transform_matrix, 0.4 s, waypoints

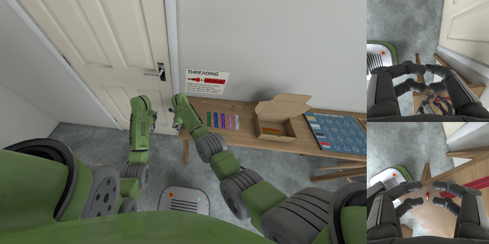R 549 88 13, 0 0 -100, 91 -42 0, 18, tips 18 -17 131, 18 17 131, -18 17 130, -18 -17 130. L 502 267 75, 20 4 -98, 98 4 20, 0, tips 0 0 146, 18 -11 108, -18 -11 109, -18 12 109. Base. Camera 103 11 750, 54 7 -84, 13 -99 0
right matrix: 0.417 0.909 -0.003 0.549 0.909 -0.417 -0.004 0.088 -0.005 -0.001 -1.000 0.013; gripper: 0.018; thumb: 0.018 -0.017 0.131; index: 0.018 0.017 0.131; middle: -0.018 0.017 0.130; ring: -0.018 -0.017 0.130
left matrix: -0.051 0.978 0.201 0.502 0.998 0.043 0.044 0.267 0.034 0.203 -0.979 0.075; gripper: 0.000; thumb: 0.000 0.000 0.146; index: 0.018 -0.011 0.108; middle: -0.018 -0.011 0.109; ring: -0.018 0.012 0.109
base: 0.000 0.000 0.000

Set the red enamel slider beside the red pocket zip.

right matrix: 0.421 0.907 0.003 0.548 0.907 -0.421 -0.002 0.087 -0.001 0.004 -1.000 0.000; index: 0.018 0.017 0.130
left matrix: -0.051 0.978 0.201 0.503 0.998 0.043 0.045 0.267 0.035 0.203 -0.979 0.075; thumb: 0.000 -0.001 0.146; middle: -0.018 -0.012 0.109
